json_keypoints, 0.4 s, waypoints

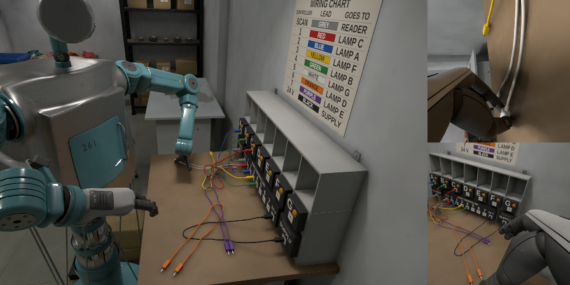R 362 -199 295, -24 46 -85, 82 57 8, 96, tips 15 -12 123, 21 106 124, 4 106 125. L 140 451 13, -66 12 -75, -18 -98 0, 2, tips 15 -34 123, 16 -58 124, 7 -45 64. Base. Camera 683 -537 692, -30 84 -46, 93 36 3
{"right": {"points": [391.1, -254.7, 397.7, 314.8, -232.0, 290.9, 409.6, -165.9, 300.1], "thumb": [15.1, -12.0, 123.1], "index": [21.2, 105.6, 124.2], "middle": [4.1, 106.3, 125.3]}, "left": {"points": [219.2, 437.2, 102.6, 138.5, 440.2, 13.2, 142.4, 462.0, 13.1], "thumb": [15.2, -34.4, 123.2], "index": [15.9, -58.2, 124.4], "middle": [6.9, -44.9, 63.8]}, "base": [0.0, 0.0, 0.000]}

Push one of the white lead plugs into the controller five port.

{"right": {"points": [390.8, -254.9, 397.8, 314.5, -232.2, 290.9, 409.3, -166.1, 300.1], "thumb": [15.0, -12.0, 123.1]}, "left": {"points": [226.6, 429.2, 134.0, 146.2, 436.1, 44.6, 150.5, 455.6, 44.6], "thumb": [15.5, -40.8, 121.4], "index": [16.9, -51.5, 122.5], "middle": [6.8, -45.3, 63.2]}}
